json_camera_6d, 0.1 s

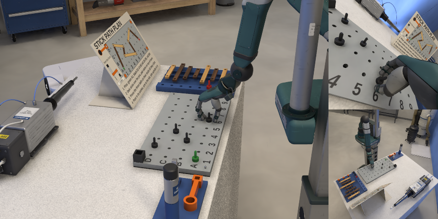R 163 30 1652, 5 86 50, -86 -22 46, 29, tips 15 25 124, 23 70 125, 7 69 125. Base. Camera 1774, -4 -87 -49
{"arm": {"position": [0.163, 0.030, 1.652], "rotation": [-0.507, 0.454, -0.733, -0.860, -0.217, 0.461], "gripper": 0.029, "thumb": [0.015, 0.025, 0.124], "index": [0.023, 0.070, 0.125], "middle": [0.007, 0.069, 0.125]}, "base": [0.000, 0.000, 0.000]}

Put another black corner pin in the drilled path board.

{"arm": {"position": [0.163, 0.017, 1.644], "rotation": [-0.508, 0.455, -0.731, -0.860, -0.215, 0.463], "gripper": 0.032, "thumb": [0.015, 0.025, 0.124], "index": [0.023, 0.071, 0.125], "middle": [0.006, 0.070, 0.125]}, "base": [0.000, 0.000, 0.000]}
